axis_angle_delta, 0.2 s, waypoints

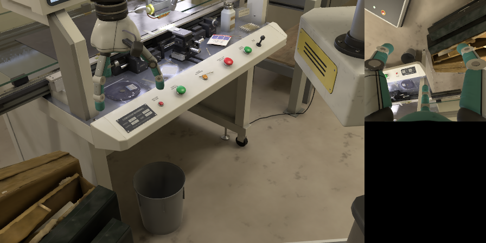R 120 573 1054, 0 0 -100, 0 100 0, 139, tips 0 -78 147, 67 39 147, -67 39 147. Camera -555 480 1432, 82 -4 -58, -6 -100 -3

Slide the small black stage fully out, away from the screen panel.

position: 2.4 -0.7 0.0; rotation: 0.39 -0.92 0.00 1.6; gripper: 12.1; thumb: 0.0 1.0 0.0; index: -0.9 -0.5 0.0; middle: 0.9 -0.5 0.0
